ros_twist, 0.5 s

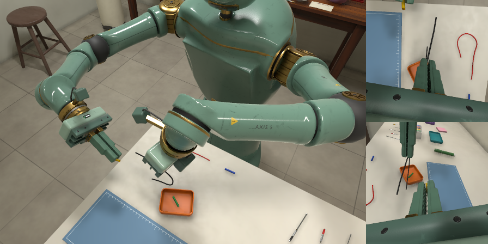R 686 41 133, 1 93 -38, 90 16 40, 5. L 633 143 131, 7 -33 -94, -100 2 -8, 2. Camera 829 374 639, -49 -42 -77, -65 76 0

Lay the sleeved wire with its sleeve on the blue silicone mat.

right_twist: {linear: {x: -0.009, y: 0.022, z: 0.003}, angular: {x: -0.09, y: 0.32, z: -0.18}}
right_gripper: {position: 0.000}
left_twist: {linear: {x: 0.058, y: 0.085, z: 0.060}, angular: {x: -0.22, y: -0.20, z: 0.13}}
left_gripper: {position: 0.003}
